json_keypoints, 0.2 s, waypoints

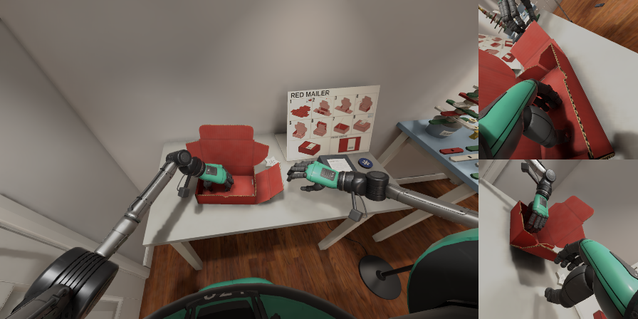R 408 -266 92, 38 31 -87, 48 74 47, 47, tips 15 15 125, 21 77 126, 4 78 125, -12 78 122, -27 80 109. L 469 15 18, 11 -2 -99, 6 100 -1, 46, tips 15 -16 125, 21 -77 126, 4 -78 126, -13 -78 122, -27 -81 110. Base. Head -8 46. Camera 95 -10 606, 66 -10 -75, -14 -99 1
{"right": {"points": [363.0, -303.9, 196.2, 392.1, -290.9, 75.7, 424.4, -241.4, 107.5], "thumb": [15.3, 15.5, 124.5], "index": [21.5, 77.1, 125.5], "middle": [4.1, 78.0, 125.2], "ring": [-12.1, 78.4, 121.7], "little": [-27.3, 80.4, 109.2]}, "left": {"points": [455.7, 16.9, 137.4, 471.3, 47.7, 17.9, 467.3, -18.3, 18.6], "thumb": [14.9, -16.2, 124.6], "index": [20.9, -76.6, 125.6], "middle": [4.4, -77.9, 125.7], "ring": [-12.7, -78.1, 122.0], "little": [-27.3, -80.7, 109.6]}, "base": [0.0, 0.0, 0.000], "head": [-0.140, 0.802]}

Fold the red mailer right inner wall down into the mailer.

{"right": {"points": [375.4, -288.7, 171.1, 411.7, -263.6, 54.5, 435.0, -213.0, 92.1], "thumb": [15.2, 15.7, 124.5], "index": [21.5, 77.3, 125.5], "middle": [4.2, 78.3, 125.2], "ring": [-12.1, 78.3, 121.6], "little": [-27.1, 80.2, 109.2]}, "left": {"points": [455.8, 16.5, 119.9, 470.8, 49.7, 0.7, 466.8, -17.9, 0.6], "thumb": [14.9, -19.4, 124.6], "index": [21.9, -86.6, 125.6], "ring": [-12.7, -78.2, 122.0], "little": [-27.2, -80.8, 109.6]}}
